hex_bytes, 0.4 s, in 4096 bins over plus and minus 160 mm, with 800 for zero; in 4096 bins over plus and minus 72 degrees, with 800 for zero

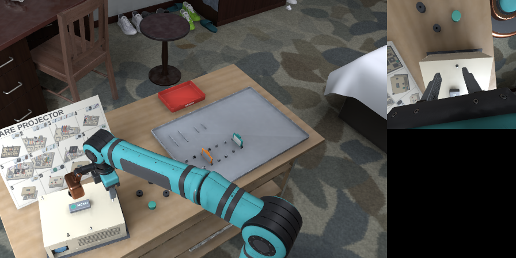R -229 1068 734, 1 100 0, 51 0 -86, 48. Camera 1216, 4 72 70, 100 -6 0

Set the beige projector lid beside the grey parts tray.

41379C85F8027FF8D08FC
